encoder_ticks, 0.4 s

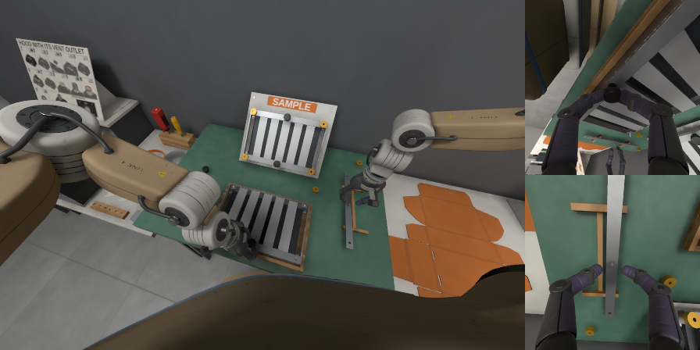R joints 90 54 -116 107 -65 -8 74, 332 -365 53, -1 0 -100, 37 93 0, 29, tips 0 -23 146, 0 22 146. L joints 87 0 -117 118 -52 -27 36, 235 4 60, 9 -31 -95, 96 26 0, 19, tips 0 18 144, 0 -18 145. Torso joints 607. Base. Camera 87 -11 607, 58 -8 -81, -14 -99 0
3070,2659,729,3266,1310,1962,2885,29,0,-23,146,0,22,146,3034,2046,720,3391,1454,1737,2452,19,0,18,144,0,-18,145,607,0,0,2048

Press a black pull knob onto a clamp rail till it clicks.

3072,2659,729,3265,1309,1964,2885,29,0,-23,146,0,22,146,3032,2048,723,3389,1455,1739,2449,4,0,-19,122,0,35,104,606,0,0,2048
